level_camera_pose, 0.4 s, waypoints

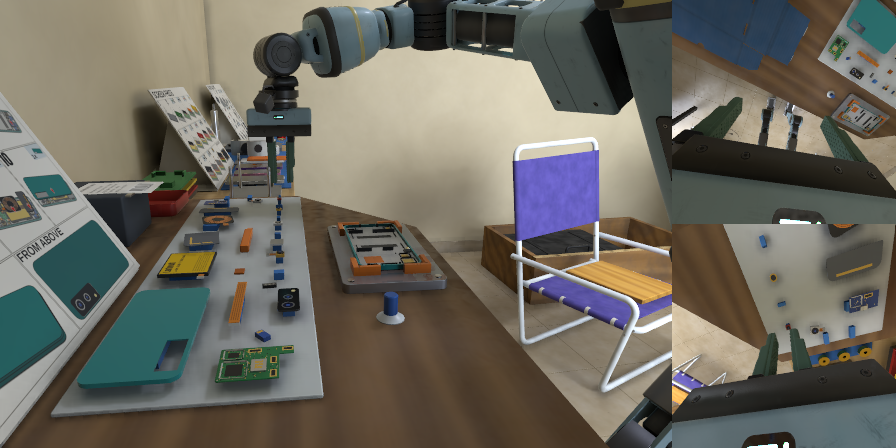R -100 171 856, 0 100 -1, -100 0 -4, 18. L 93 -58 235, 0 100 0, -35 0 94, 110. Base. Camera 226, 0 30 96, 100 1 0
R475543464500600499400500496018 L523485309500600500465500594110 B500500500

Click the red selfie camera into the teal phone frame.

R473549467500600500401500490018
